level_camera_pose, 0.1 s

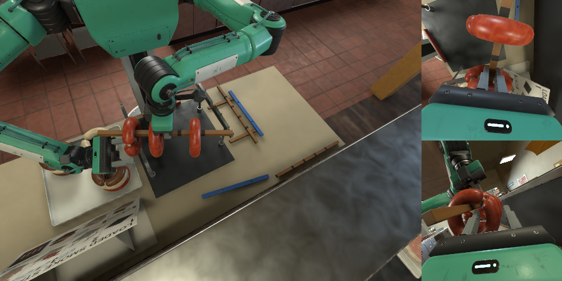R -193 562 262, 94 -35 2, 12 27 -96, 54. L -89 525 307, -1 100 0, 5 0 -100, 13. Base. Camera 864, 6 88 48, 100 -7 0
R452641315594465502512527404054 L478631327499600500505500400013 B500500500

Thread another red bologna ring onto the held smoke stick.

R452641315594465502512527404058 L478631327499600500505500400000
